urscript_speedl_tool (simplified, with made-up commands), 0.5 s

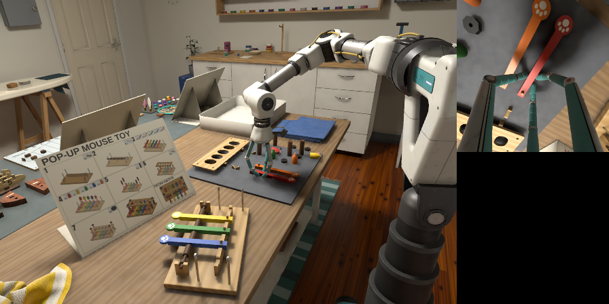R 107 591 1014, 0 100 0, -50 0 -87, 18, tips 0 -19 200, 10 7 200, -13 8 199. Base. Camera 612, -2 44 90, 100 4 0

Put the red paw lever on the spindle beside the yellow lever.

speedl(in_tool([0.000, 0.000, 0.000, 0.00, 0.00, 0.00]), a=5)
rq_move(255)
set_thumb([0.000, 0.024, -0.009])
set_index([-0.022, -0.014, -0.011])
set_middle([0.027, -0.016, -0.010])
set_base([0.000, 0.000, 0.000])
